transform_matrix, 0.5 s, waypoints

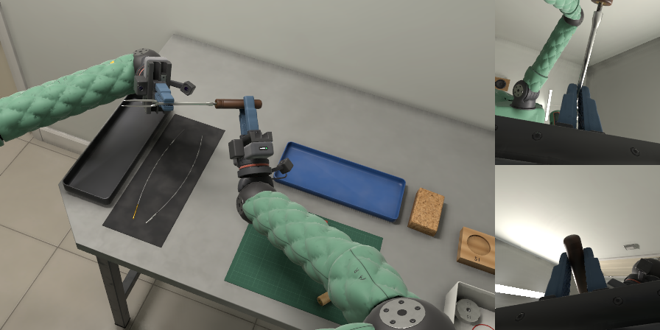R 836 -467 252, 83 29 48, 37 36 -85, 18. L 770 -317 283, -81 -46 36, 41 0 91, 5. Camera 55 -527 1018, 63 3 -78, 16 -98 9
right matrix: 0.424 0.373 0.825 0.836 -0.886 0.361 0.291 -0.467 -0.189 -0.854 0.484 0.252; gripper: 0.018
left matrix: 0.424 0.408 -0.808 0.770 -0.886 0.000 -0.464 -0.317 -0.190 0.913 0.362 0.283; gripper: 0.005

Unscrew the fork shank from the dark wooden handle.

right matrix: 0.427 0.373 0.824 0.835 -0.884 0.365 0.293 -0.465 -0.192 -0.853 0.486 0.252; gripper: 0.000
left matrix: 0.423 0.371 -0.827 0.769 -0.887 -0.018 -0.462 -0.318 -0.187 0.928 0.321 0.282; gripper: 0.024
